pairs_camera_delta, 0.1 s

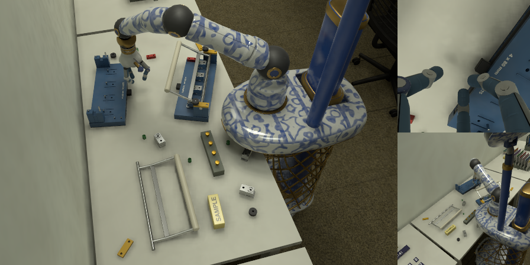R -273 -229 1571, 1 62 78, -100 7 -4, 32, tips 0 -42 147, 13 8 147, -13 7 147. Base. Camera 1158, 0 -62 -78

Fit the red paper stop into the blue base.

position x=+0 y=+0 z=+0 grip=+1 thumb thumb_x=+0 thumb_y=+0 thumb_z=+0 index index_x=+0 index_y=+0 index_z=+0 middle middle_x=+0 middle_y=+0 middle_z=+0 | base forward=-1 left=-7 turn_left=+0.0
